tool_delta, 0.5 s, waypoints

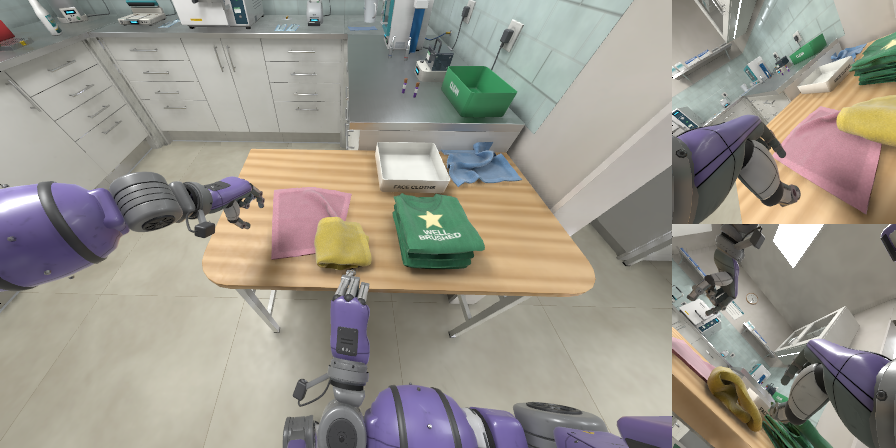R 34 438 188, 25 43 87, -9 -88 46, 17, tips 15 24 125, 16 70 125, 6 43 75, -10 40 66. L -199 407 353, 11 98 19, -41 22 -88, 29, tips 15 -16 125, 15 -77 126, 6 -43 74, -10 -40 66. Base. Head 0 52. Camera 1311, 0 78 62, 100 0 0

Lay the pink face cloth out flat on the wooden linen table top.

R500500500500500500499t500500500i500500500m499500500r500500500 L514490522490494474509t500507500i500493500m500500500r500500500 B500500500
